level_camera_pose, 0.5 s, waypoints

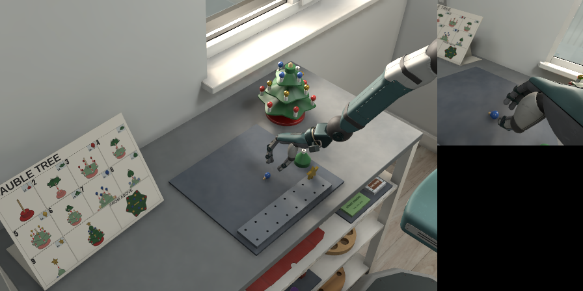R 174 1136 1128, -40 89 -23, -70 -13 71, 25, tips 15 27 125, 24 67 126, 6 67 125. Camera 1195, 0 68 73, 100 0 0
R544784532460589477430487571025t500500500i500500500m500500500

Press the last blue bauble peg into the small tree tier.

R544786532443578473444488582025m501501500
